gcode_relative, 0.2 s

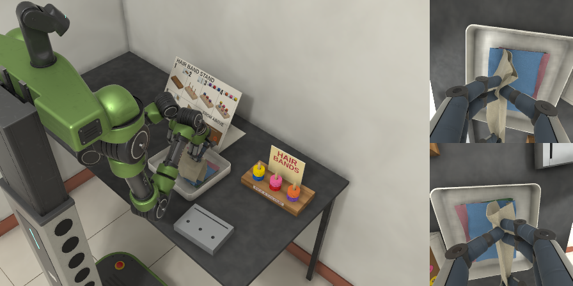R 493 -103 918, -14 0 -99, -99 1 14, 0, tips 0 -5 142, 12 7 145, -12 6 144. L 493 19 918, -14 0 -99, 99 -1 -14, 0, tips 0 4 142, 12 -8 145, -12 -8 145. Base. Camera -411 -1019 2214, 54 49 -69, 67 -74 0

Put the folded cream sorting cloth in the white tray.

T1 G91 G1 X14.6 Y-0.1 Z-8.3 A0.1 B2.2 C0.0 S0.0
T2 G91 G1 X14.5 Y0.3 Z-8.1 A0.2 B2.2 C0.0 S0.0
